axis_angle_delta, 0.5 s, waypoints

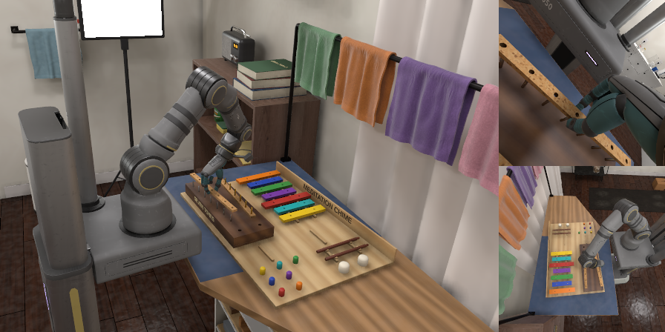R 321 154 101, 0 1 -100, -100 -5 0, 7, tips 13 24 104, 13 51 105, 5 37 58. Base. Camera -250 -1035 838, 46 77 -44, 87 -49 4

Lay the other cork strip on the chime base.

position: -0.1 0.2 -0.6; rotation: 0.25 0.13 0.96 0.7; gripper: 0.0; thumb: 0.1 0.4 -0.1; index: 0.0 -0.3 -0.1; middle: 0.0 0.0 0.0
base: 0.0 0.0 0.0
